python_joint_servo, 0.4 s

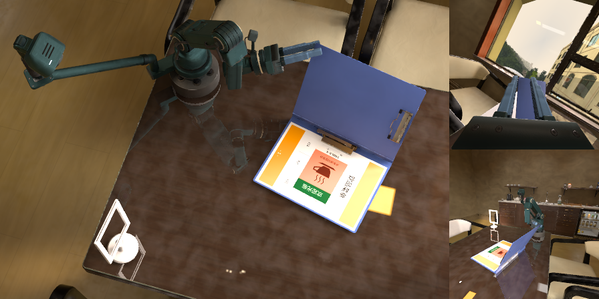R joints -15 41 143 126 105 -27, 219 268 220, 37 90 22, 81 -43 39, 27. Camera 1002 -355 1619, -41 17 -89, 48 88 -5
arm.servo_j([-0.256, 0.709, 2.501, 2.207, 1.832, -0.467])
arm.gripper.move(0.027)

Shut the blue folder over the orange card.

arm.servo_j([-0.249, 0.717, 2.499, 2.202, 1.841, -0.464])
